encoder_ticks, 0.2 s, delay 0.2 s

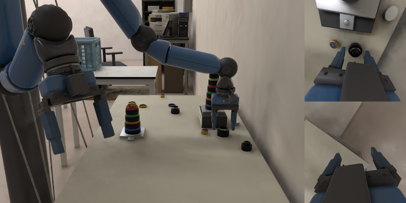R joints 30 -8 132 0 -100 0, 395 -398 243, 37 -21 -91, -50 -87 0, 94. L joints 5 28 50 0 -79 97, 586 263 37, 0 0 -100, 98 21 0, 59. Torso joints 796. Base. Camera 689 -862 480, -31 90 -30, 95 32 -1
2391,1960,3554,2048,914,2046,94,2108,2370,2621,2045,1152,3151,59,796,0,0,2048

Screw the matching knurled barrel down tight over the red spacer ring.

2391,1960,3555,2049,914,2046,94,2108,2393,2539,2045,1213,3151,59,796,0,0,2048
